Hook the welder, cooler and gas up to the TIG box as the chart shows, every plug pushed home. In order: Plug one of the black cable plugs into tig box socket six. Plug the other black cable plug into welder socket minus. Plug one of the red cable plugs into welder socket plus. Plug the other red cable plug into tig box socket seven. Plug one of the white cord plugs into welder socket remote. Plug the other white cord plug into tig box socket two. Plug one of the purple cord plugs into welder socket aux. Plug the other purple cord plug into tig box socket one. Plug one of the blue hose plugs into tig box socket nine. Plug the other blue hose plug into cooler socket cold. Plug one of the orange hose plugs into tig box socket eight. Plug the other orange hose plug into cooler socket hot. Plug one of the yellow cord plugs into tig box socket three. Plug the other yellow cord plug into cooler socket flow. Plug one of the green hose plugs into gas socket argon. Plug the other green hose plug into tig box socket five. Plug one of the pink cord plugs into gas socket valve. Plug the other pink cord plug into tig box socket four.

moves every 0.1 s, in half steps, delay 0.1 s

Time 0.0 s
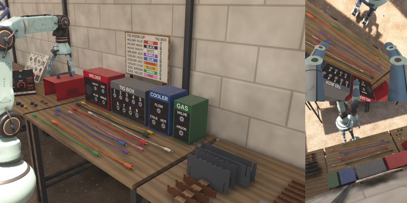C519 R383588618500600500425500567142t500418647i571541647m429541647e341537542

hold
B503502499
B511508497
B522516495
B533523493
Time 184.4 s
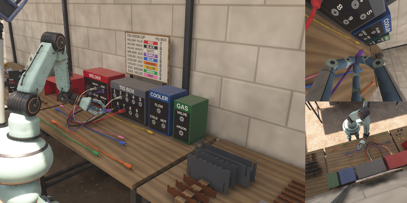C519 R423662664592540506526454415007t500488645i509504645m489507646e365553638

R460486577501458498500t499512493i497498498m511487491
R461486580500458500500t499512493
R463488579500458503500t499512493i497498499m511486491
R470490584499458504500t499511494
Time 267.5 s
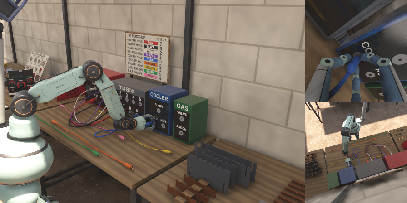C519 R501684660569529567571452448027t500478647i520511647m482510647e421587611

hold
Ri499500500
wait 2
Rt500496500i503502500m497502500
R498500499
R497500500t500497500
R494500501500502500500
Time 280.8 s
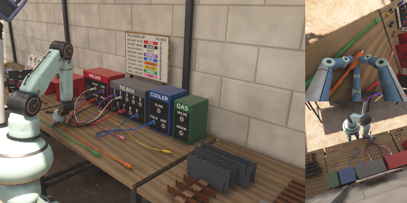C519 R337695690448566554539463584015t500484644i512507643m487510645e372566649

R505468496
R509454491t500510495i494497497m512489492
R511448488t500508496i499500500m508490494
R510448490
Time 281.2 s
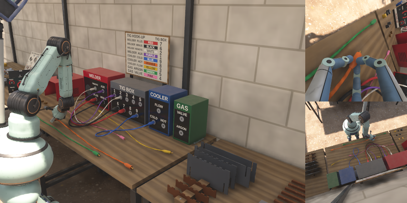C519 R338687689449567554539462584012t500483644i508504641m487510645e370560643

R506468492m508489494
Rt500510495i497499499m510487493
Rt500512494i495498497m512486491
Rt500514493i493497496m514485489
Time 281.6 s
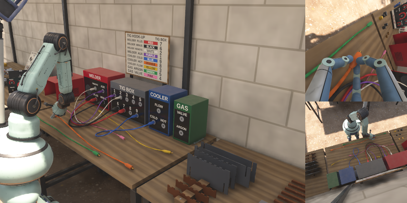C519 R339681687449567554539462584012t500483644i508504641m487509645e369554637

Ri494497497m514485489
Rm514484489
hold
hold
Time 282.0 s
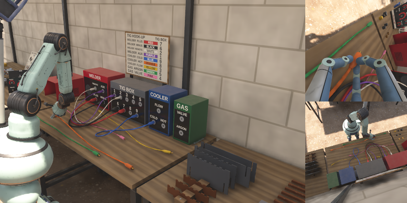C519 R339681687449567554539462584012t500483645i507504641m487509645e369554637

R512486504504506505500
R530470506512514511500
R554458504518526515500
R574450503520534517500t500510495i502501501m508487493
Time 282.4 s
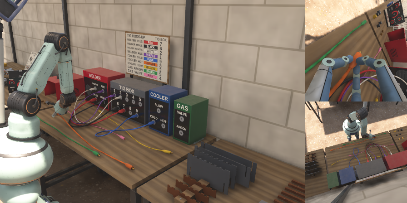C519 R344677688450560562548460578011t500483645i507504641m486509645e371553635

R588452501521538515500i502500501m509486493
R593460497518538513500
R601466495515536510500t499512494i499499500m511484491
R602472491513534509500t499514493i496497498m513483489
